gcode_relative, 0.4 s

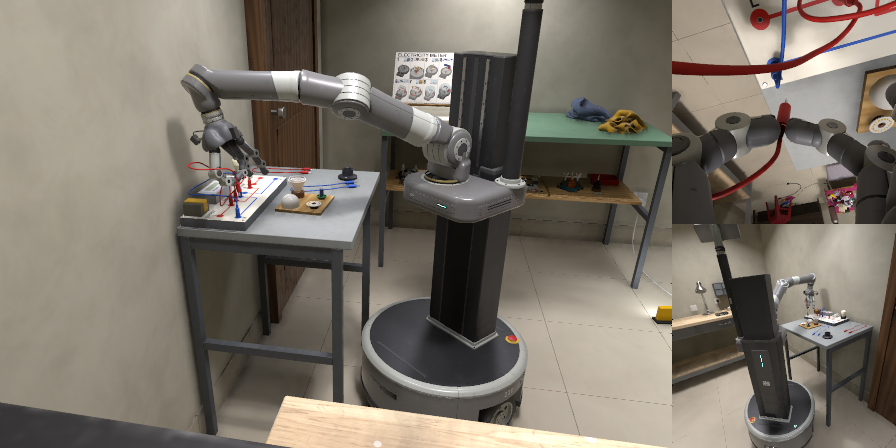R 661 -236 937, -18 18 -97, -91 -41 9, 3, tips 0 -15 159, 30 95 176, 0 11 160, -30 95 176. Base. Camera 1254 1045 1396, -54 -74 -39, -80 59 -1

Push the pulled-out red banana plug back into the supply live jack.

G91 G1 X34.7 Y-36.9 Z-22.8 A1.6 B-3.8 C-23.1 S0.0
